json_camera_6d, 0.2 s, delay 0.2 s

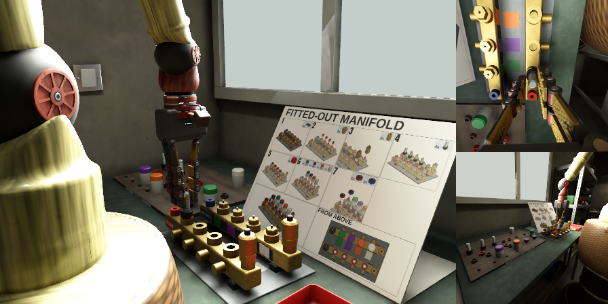R -87 87 761, 3 97 22, -80 16 -58, 22. Base. Camera 1215, -3 -97 -22
{"arm": {"position": [-0.087, 0.087, 0.761], "rotation": [0.602, 0.160, -0.782, -0.798, 0.159, -0.581], "gripper": 0.022}, "base": [0.000, 0.000, 0.000]}

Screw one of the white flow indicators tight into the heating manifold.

{"arm": {"position": [-0.086, 0.087, 0.761], "rotation": [0.998, -0.043, 0.052, 0.060, 0.220, -0.974], "gripper": 0.022}, "base": [0.000, 0.000, 0.000]}
